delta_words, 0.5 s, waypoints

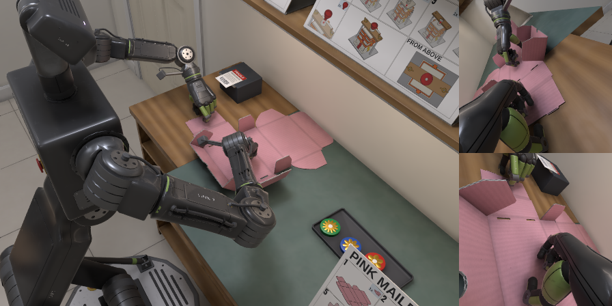R 20 1095 1016, 0 100 2, 25 -2 97, 21, tips 17 22 106, 17 73 108, 6 43 74, -10 40 66, -22 39 59. L -106 1095 1231, 8 99 -11, -50 14 85, 22, tips 17 -22 106, 17 -73 107, 6 -44 74, -10 -40 66, -21 -39 59. Base. Camera 1893, -1 72 70, 100 1 0

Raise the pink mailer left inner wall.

R down 14 near 3 tipnear 1 open 5t499499502i498507504m500500500r500501499l500500499 L right 11 up 5 near 15 tipaway 0 open 1t500500501i500500500m500500500r500500499l500500500 B500500500
